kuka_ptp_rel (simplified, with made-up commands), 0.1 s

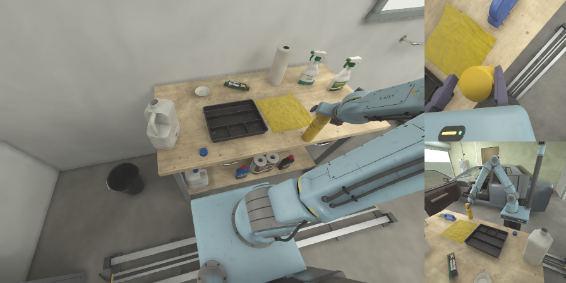R joints 97 30 46 124 69 -11 93, 349 -426 169, 47 -40 -79, -65 -76 0, 72. Torso joints 486. Base. Camera 9 168 679, 54 -13 -83, -23 -97 0

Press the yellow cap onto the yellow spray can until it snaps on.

; hold
